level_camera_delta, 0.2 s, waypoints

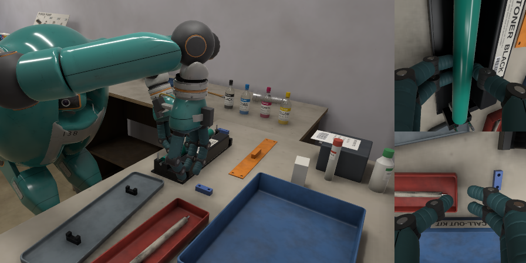R -5 287 490, 0 100 -1, 52 1 85, 17, tips 0 -17 146, 12 17 147, -12 17 147. L -22 347 695, 38 89 -23, 76 -45 -47, 16, tips 0 20 146, 12 -14 144, -12 -14 144. Camera 379, 2 39 92, 100 -5 0

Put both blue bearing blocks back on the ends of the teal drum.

R500500500500500500506t500496500i500503500m500503500 L500500501498500500506t500503500i500496500m500497500
